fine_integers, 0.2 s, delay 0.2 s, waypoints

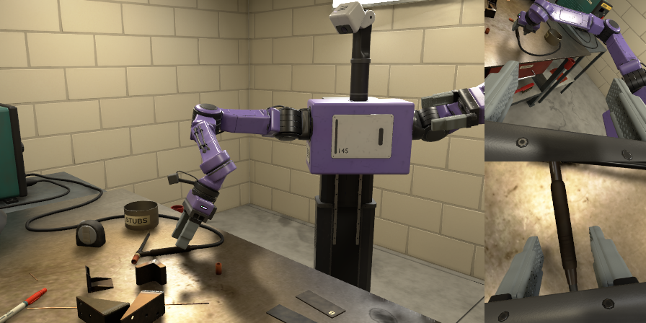R 544 -541 38, 17 -47 -87, -94 -35 0, 50. L 493 83 352, -14 -97 -19, -90 5 43, 94. Camera 1591 -329 479, -97 -5 -22, -5 100 -1
54391,-54055,3813,22804,-15854,6081,5040,49328,8324,35186,14589,-10742,7047,9400

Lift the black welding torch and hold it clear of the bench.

54528,-54639,1593,22826,-15856,6111,5040,49284,8362,35212,14581,-10744,7050,9400
